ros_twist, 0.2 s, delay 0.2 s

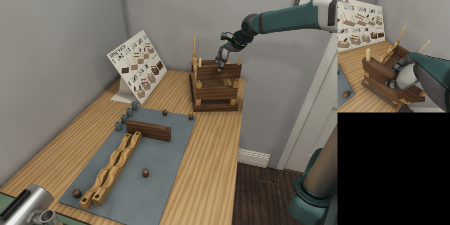R 270 654 984, -28 14 -95, 70 70 -10, 19, tips 16 29 124, 21 63 125, 4 63 125. Base. Camera -530 228 1403, 59 54 -60, 66 -75 -3

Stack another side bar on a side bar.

twist: {linear: {x: 0.004, y: 0.000, z: -0.005}, angular: {x: 0.00, y: 0.00, z: 0.00}}
gripper: {position: 0.004}
thumb: {thumb_x: 0.000, thumb_y: 0.000, thumb_z: 0.000}
index: {index_x: 0.000, index_y: 0.000, index_z: 0.000}
middle: {middle_x: 0.000, middle_y: 0.000, middle_z: 0.000}
cmd_vel: {linear: {x: 0.000, y: 0.000}, angular: {z: 0.00}}
